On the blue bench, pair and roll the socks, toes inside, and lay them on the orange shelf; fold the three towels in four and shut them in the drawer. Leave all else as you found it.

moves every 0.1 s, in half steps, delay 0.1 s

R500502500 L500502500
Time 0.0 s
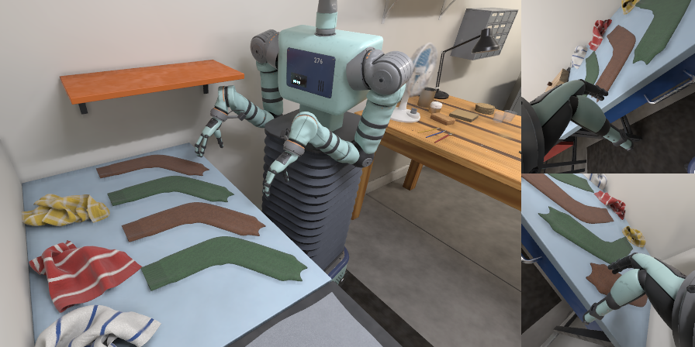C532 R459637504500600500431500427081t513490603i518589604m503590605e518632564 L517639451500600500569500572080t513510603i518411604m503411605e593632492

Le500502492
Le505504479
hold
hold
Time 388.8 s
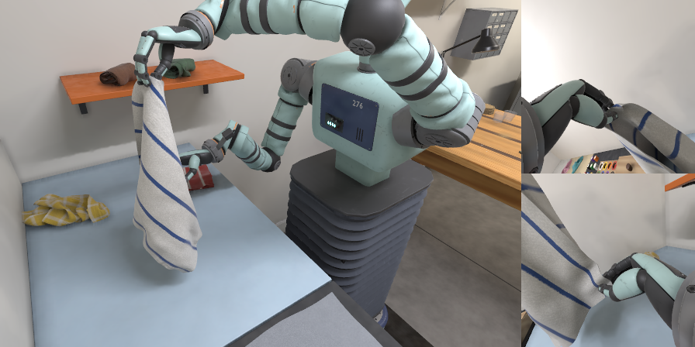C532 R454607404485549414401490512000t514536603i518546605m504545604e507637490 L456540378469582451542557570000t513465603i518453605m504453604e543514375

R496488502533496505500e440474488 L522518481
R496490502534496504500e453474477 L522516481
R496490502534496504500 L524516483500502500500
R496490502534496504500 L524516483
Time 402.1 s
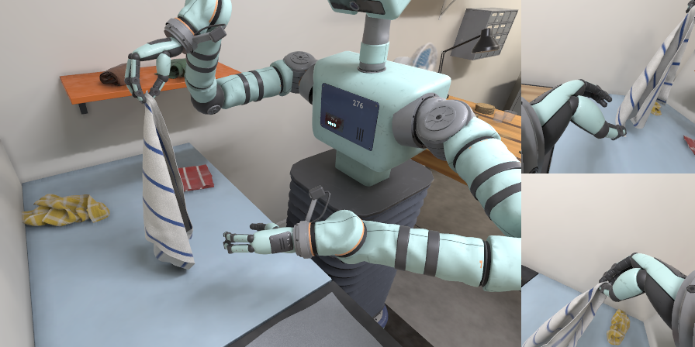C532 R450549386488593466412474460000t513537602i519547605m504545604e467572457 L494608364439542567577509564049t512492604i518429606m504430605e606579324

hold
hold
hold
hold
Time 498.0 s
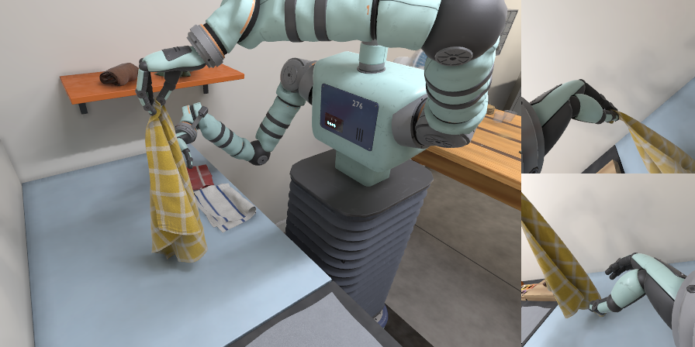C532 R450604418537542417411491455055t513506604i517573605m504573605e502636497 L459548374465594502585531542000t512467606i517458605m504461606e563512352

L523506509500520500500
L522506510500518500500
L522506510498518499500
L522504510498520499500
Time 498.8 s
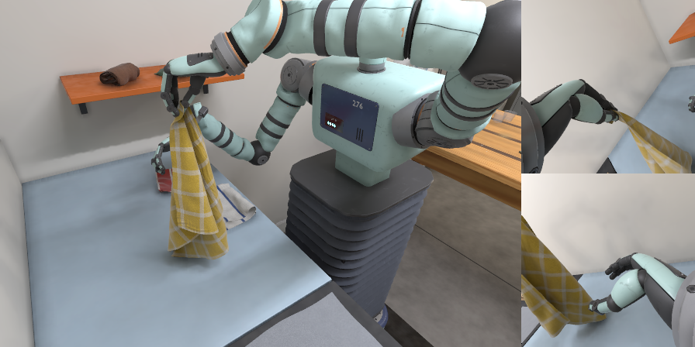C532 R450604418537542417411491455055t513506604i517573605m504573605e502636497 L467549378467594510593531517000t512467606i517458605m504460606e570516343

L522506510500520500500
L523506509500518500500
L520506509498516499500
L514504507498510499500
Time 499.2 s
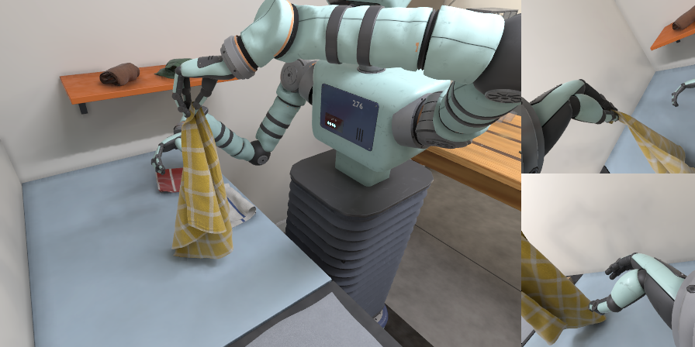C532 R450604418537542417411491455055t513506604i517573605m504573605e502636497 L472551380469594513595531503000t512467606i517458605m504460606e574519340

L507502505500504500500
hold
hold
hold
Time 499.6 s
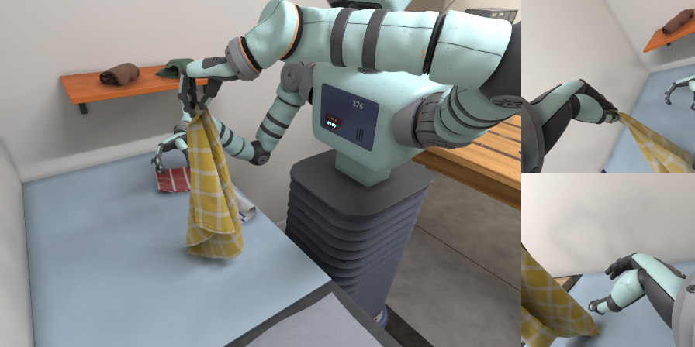C532 R450604418537542417411491455055t513506604i517573605m504573605e502636497 L473551380469594514595531500000t512467606i517458605m504460606e574520340

hold
hold
L503500499
hold
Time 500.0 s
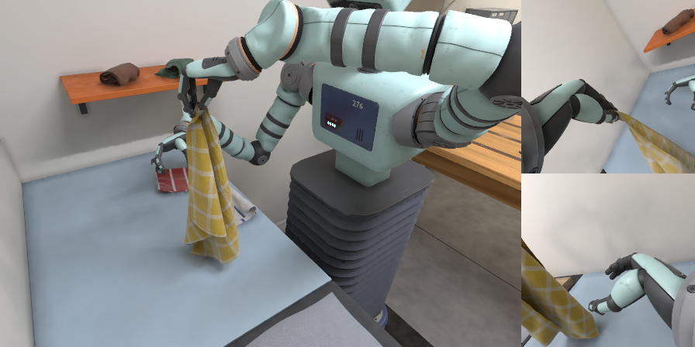C532 R450604418537542417411491455055t513506604i517573605m504573605e502636497 L473551380469594514595531500000t512467606i517458605m504460606e574520339

hold
hold
hold
hold
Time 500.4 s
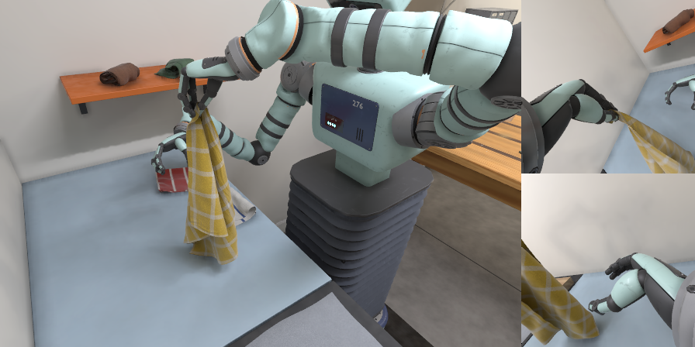C532 R450604418537542417411491455055t513506604i517573605m504573605e502636497 L473551380469594514595531500000t512467606i517458605m504460606e574520339

hold
hold
hold
hold
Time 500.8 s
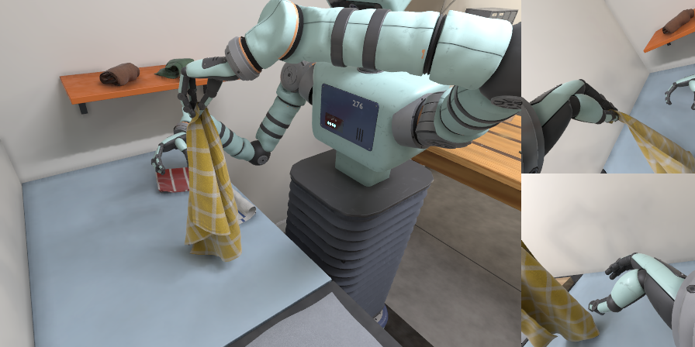C532 R450604418537542417411491455055t513506604i517573605m504573605e502636497 L473551380469594514595531500000t512467606i517458605m504460606e574520339

hold
hold
hold
hold
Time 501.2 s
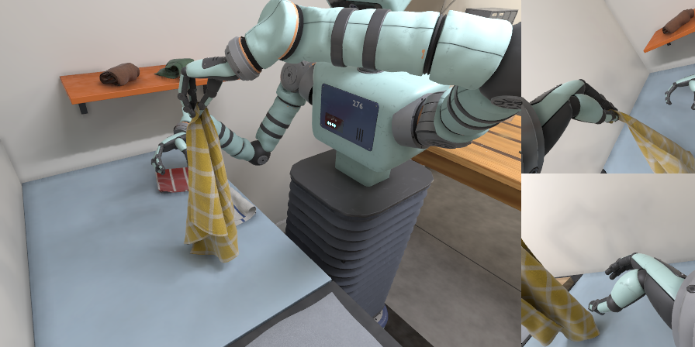C532 R450604418537542417411491455055t513506604i517573605m504573605e502636497 L473551380469594514595531500000t512467606i517458605m504460606e574520339

hold
hold
hold
hold
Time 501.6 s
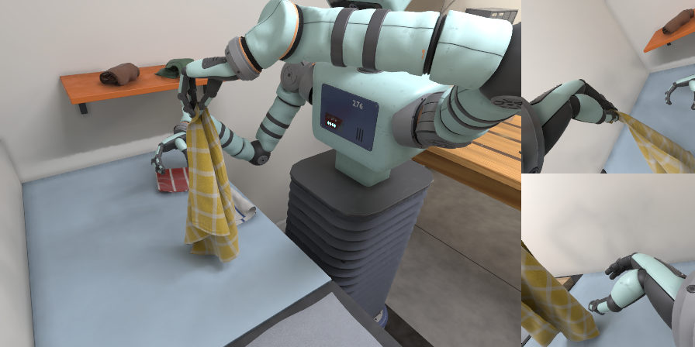C532 R450604418537542417411491455055t513506604i517573605m504573605e502636497 L473551380469594514595531500000t512467606i517458605m504460606e574520339

hold
hold
hold
hold
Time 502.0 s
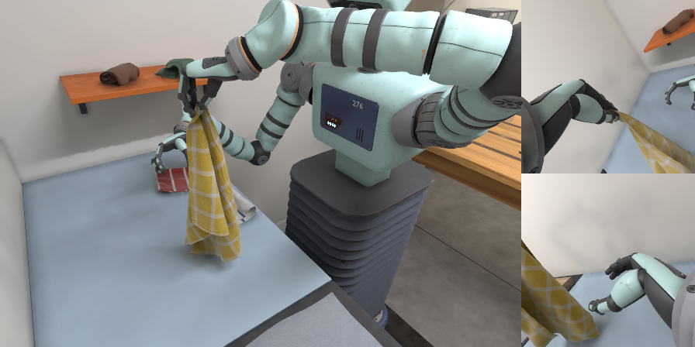C532 R450604418537542417411491455055t513506604i517573605m504573605e502636497 L473551380469594514595531500000t512467606i517458605m504460606e574520339

hold
hold
hold
hold
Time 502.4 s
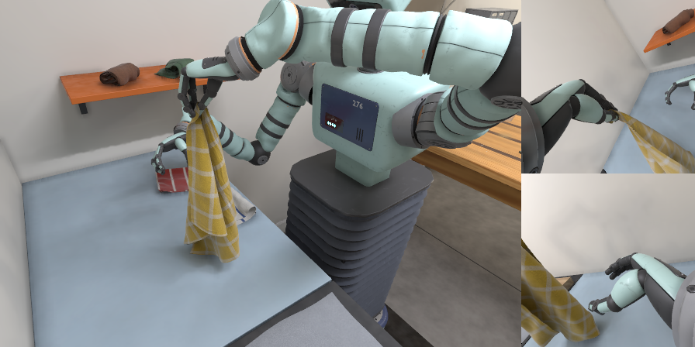C532 R450604418537542417411491455055t513506604i517573605m504573605e502636497 L473551380469594514595531500000t512467606i517458605m504460606e574520339

hold
hold
hold
hold
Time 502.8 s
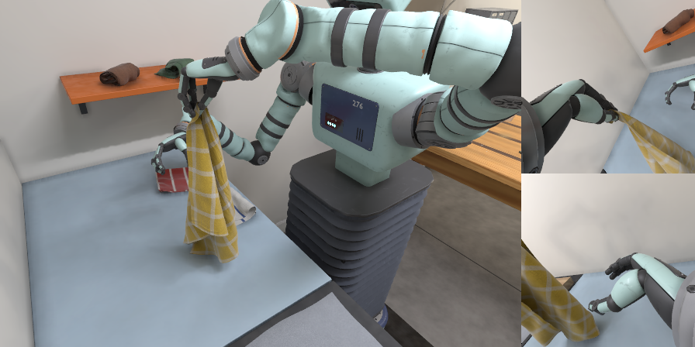C532 R450604418537542417411491455055t513506604i517573605m504573605e502636497 L473551380469594514595531500000t512467606i517458605m504460606e574520339

hold
hold
hold
hold
hold
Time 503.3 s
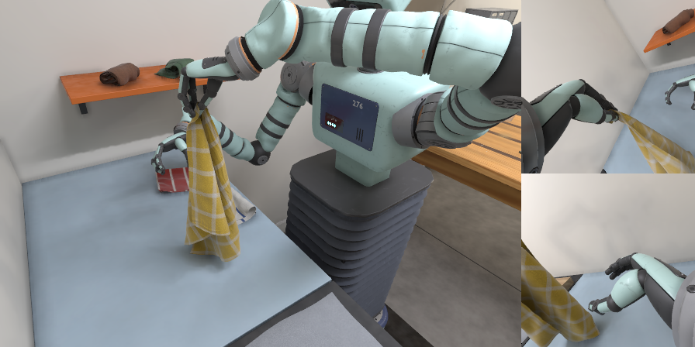C532 R450604418537542417411491455055t513506604i517573605m504573605e502636497 L473551380469594514595531500000t512467606i517458605m504460606e574520339

hold
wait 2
R527512499498506496500t500502500i500497500m500499500
R553524497495510494500t500507500i500494501m500498500e553520525
R562528499493510495500t500501500i500498500m500499500e554518545
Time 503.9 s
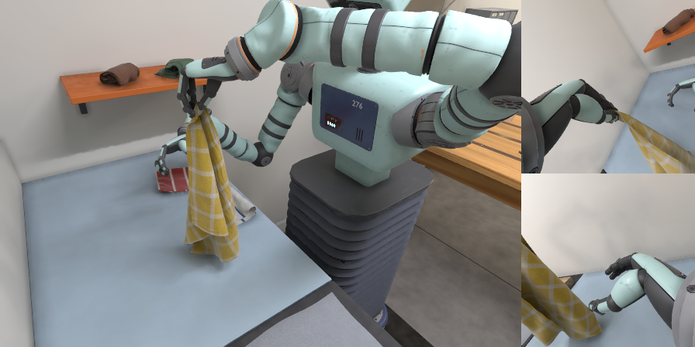C532 R455607418535540415409493459052t513507605i517571605m504572605e508638499 L473551380469594514595531500000t512467606i517458605m504460606e574520339

R563528500493510495500t500504500i500497500m500498500e553514546
R562530499493510493500m500498500e554510542
R560530498493510493500m500499500e553506539
R560528498495510494500t500506500i500496500m500498500e554504537 L502502501
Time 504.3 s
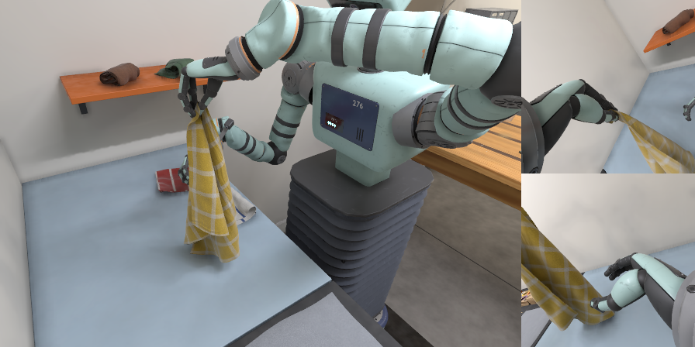C532 R469613417529534411406495468046t513511605i517568605m504570605e521641509 L473551380469594514595531500000t512467606i517458605m504460606e574520339

R558526496495508494500t500502500i500497500m500495500e551502532
R539522486493506495500t500503500m500498500e529500515
R518518474495504497500t500499500m500498500e506502499
R509518470498504496500m500499500e496502492
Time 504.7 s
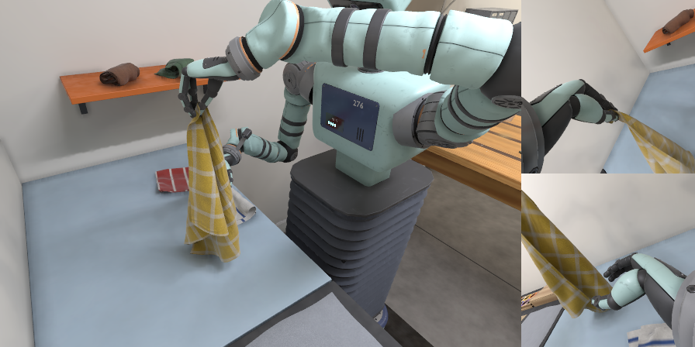C532 R477617413525529408404497473040t513514605i517565605m504567605e528641512 L473551380469594514595531500000t512467606i517458605m504460606e574520339

R508516471498504496500e495500489
R508514471495504497500e495502489
R509516470495504497500m500499500e496502488
R509516470497504498500e496502485
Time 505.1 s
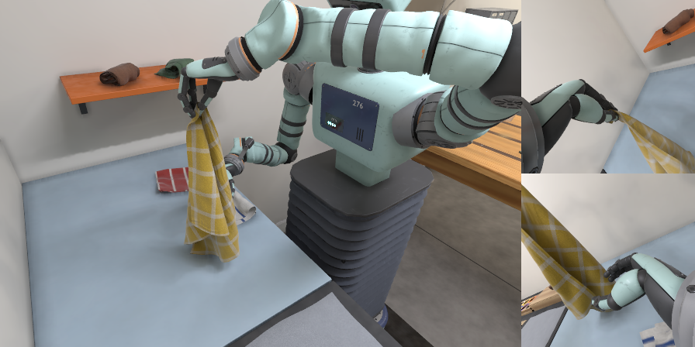C532 R479621405522526406403499477041t513513605i517565605m504566605e528641510 L473551380469594514595531500000t512467606i517458605m504460606e574520339

R509514472497504498500e497502486
R506508485e500502490
Re499500494
R502502501
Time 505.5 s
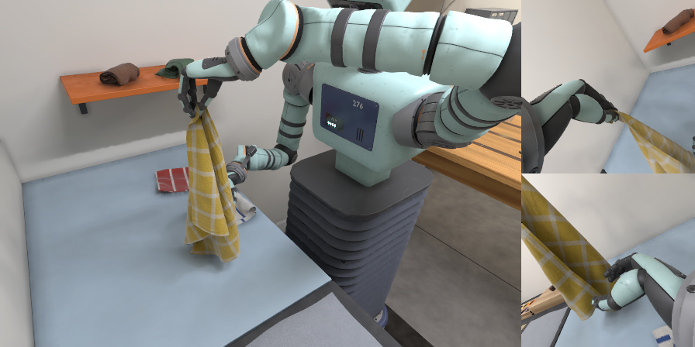C532 R479622402521524405402500478040t513513605i517565605m504566605e528642508 L473551380469594514595531500000t512467606i517458605m504460606e574520339

R502502501
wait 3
R501502503
hold
hold
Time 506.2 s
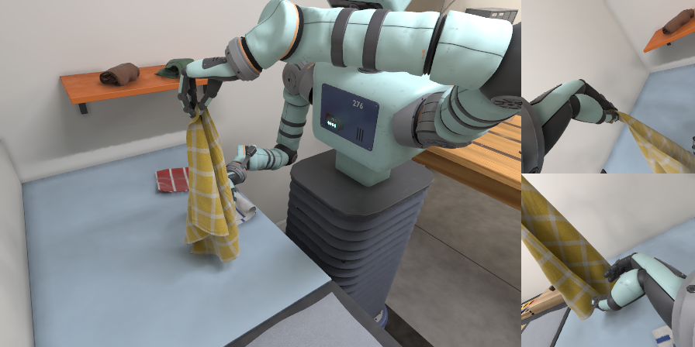C532 R479622403521524405402500478040t513513605i517565605m504566605e528642508 L473551380469594514595531500000t512467606i517458605m504460606e574520339

hold
R497504493500492500500
R493508485500484500500
R491510482500482500500
R491510482500482500500
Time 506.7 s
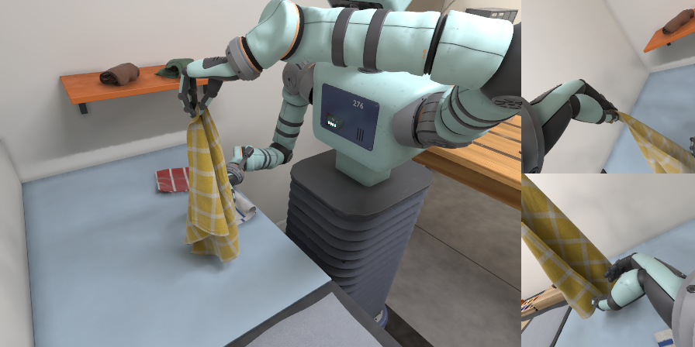C532 R478623400529524407404500471040t513513605i517565605m504566605e518640509 L473551380469594514595531500000t512467606i517458605m504460606e574520339

R491510484500482500500
R493508485500484500500
R499506487500490500500
R506504487
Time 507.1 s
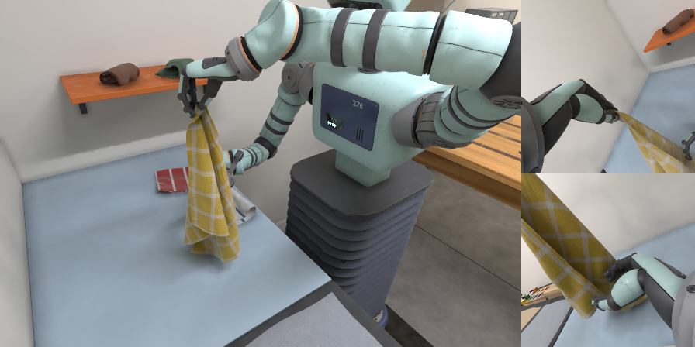C532 R477625396540524411409500459040t513513605i517565605m504566605e506636511 L473551380469594514595531500000t512467606i517458605m504460606e574520339

R511504488
R511504488
R511504488
R511504488
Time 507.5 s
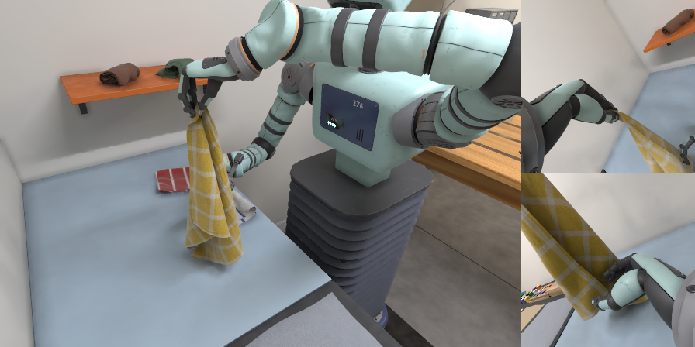C532 R479625393541524412409500458040t513513605i517565605m504566605e508637508 L473551380469594514595531500000t512467606i517458605m504460606e574520339

R511504491
R513504492
R514502490
R514502490
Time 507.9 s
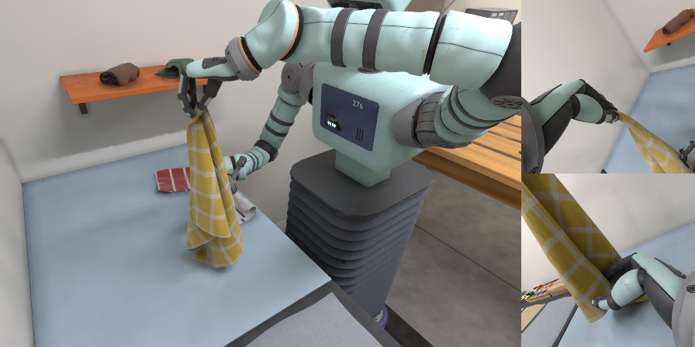C532 R481626391541524412409500458040t513513605i517565605m504566605e510638505 L473551380469594514595531500000t512467606i517458605m504460606e574520339

R514504490
R513504492
R509502497
hold
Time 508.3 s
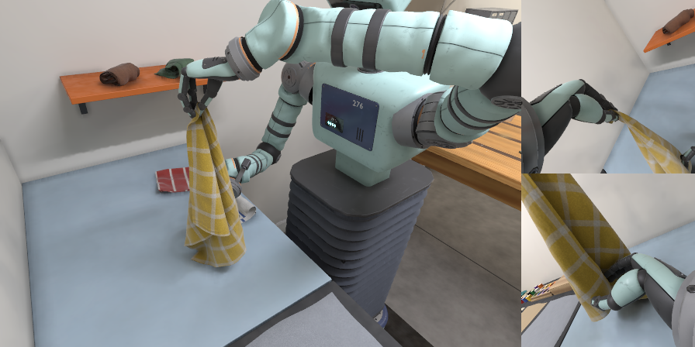C532 R484626389540524412409500458040t513513605i517565605m504566605e512639503 L473551380469594514595531500000t512467606i517458605m504460606e574520339

hold
hold
hold
hold
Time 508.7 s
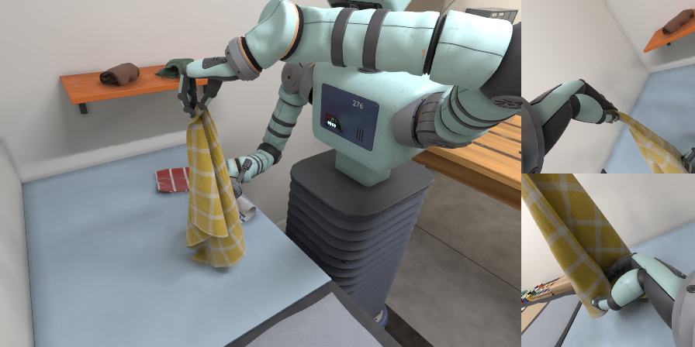C532 R484626389540524412409500458040t513513605i517565605m504566605e512639503 L473551380469594514595531500000t512467606i517458605m504460606e574520339

hold
hold
hold
hold
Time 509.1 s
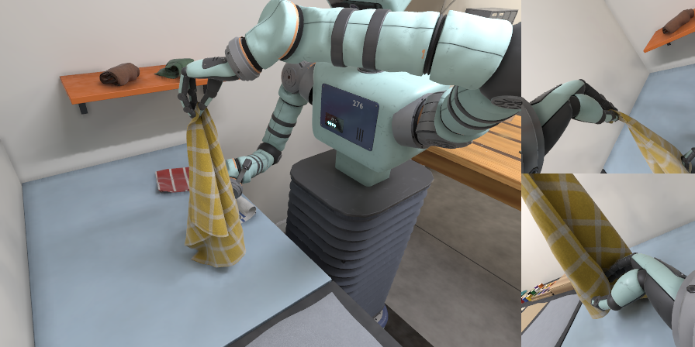C532 R484626389540524412409500458040t513513605i517565605m504566605e512639503 L473551380469594514595531500000t512467606i517458605m504460606e574520339

hold
hold
hold
R494500505t500499500i501501500m500501500
R487500513t500497500i501503500m500503500
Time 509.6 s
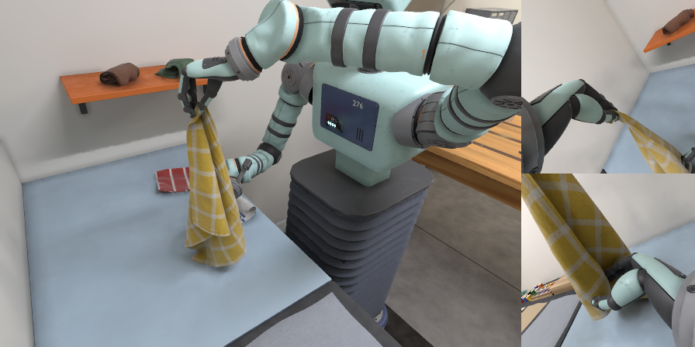C532 R483626389540524412409500458041t513513605i517566605m504566605e512639503 L473551380469594514595531500000t512467606i517458605m504460606e574520339

R485502514i500504500m500504500
R487502515i500503500m500502500
R487502515t500496500i500504500m500504500
R485502514t500497500i500502500m500502500
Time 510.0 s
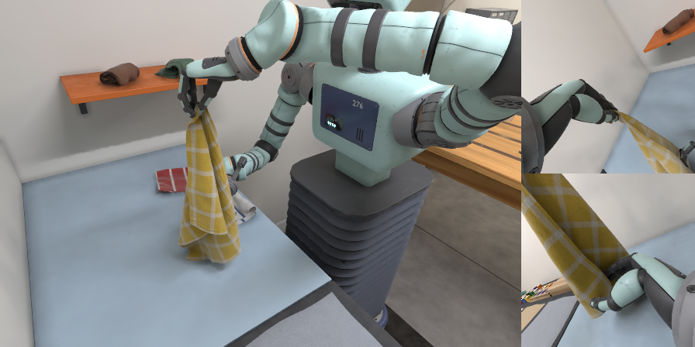C532 R480626392540524412409500458047t513510605i518570605m504569605e509637507 L473551380469594514595531500000t512467606i517458605m504460606e574520339

R490500508t500495500i500504500m500505500
R493500503t500498500i500502500m500502500
R494502501t500495500i500505500m500505500
R496502499t500498500i500502500m500502500
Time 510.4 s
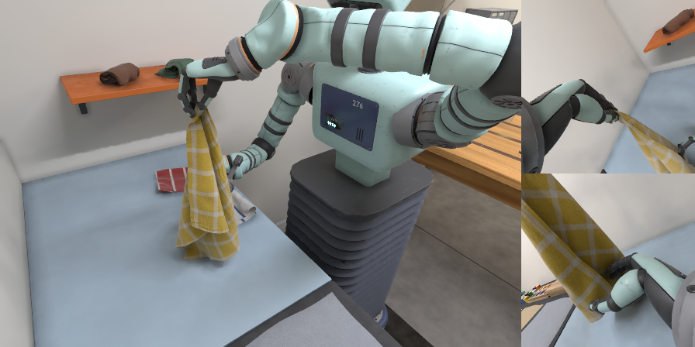C532 R477626393541524412409500458055t513506605i518573605m504573605e507637508 L473551380469594514595531500000t512467606i517458605m504460606e574520339

R496500499t500494500i500505500m500505500
R496500499t500496500i500504500m500504500
R497500501
hold
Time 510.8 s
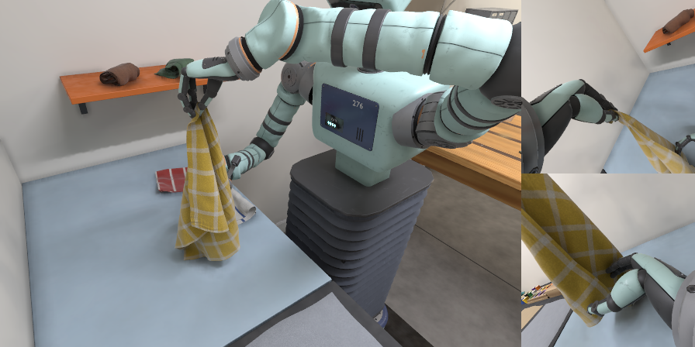C532 R476626393541524412409500458065t513501605i518578605m504578605e506636508 L473551380469594514595531500000t512467606i517458605m504460606e574520339

hold
R502502501
hold
hold
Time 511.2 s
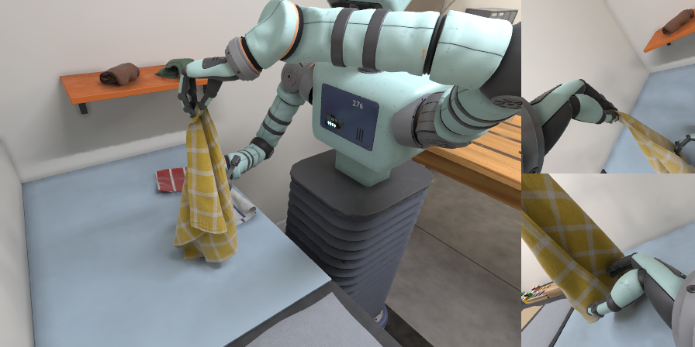C532 R476626393540524412409500458066t513500605i518578605m504579605e506636508 L473551380469594514595531500000t512467606i517458605m504460606e574520339

hold
hold
hold
hold
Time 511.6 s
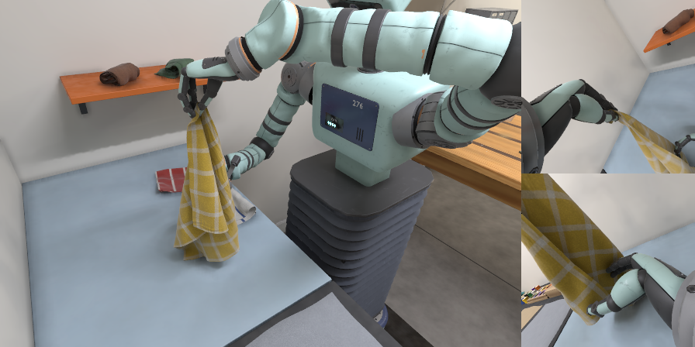C532 R476626393540524412409500458066t513500605i518578605m504579605e506636508 L473551380469594514595531500000t512467606i517458605m504460606e574520339

hold
hold
hold
hold
hold
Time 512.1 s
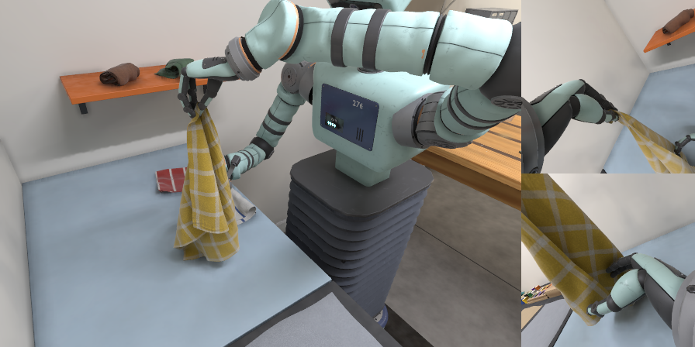C532 R476626393540524412409500458066t513500605i518578605m504579605e506636508 L473551380469594514595531500000t512467606i517458605m504460606e574520339

hold
hold
R506502495
R508502488
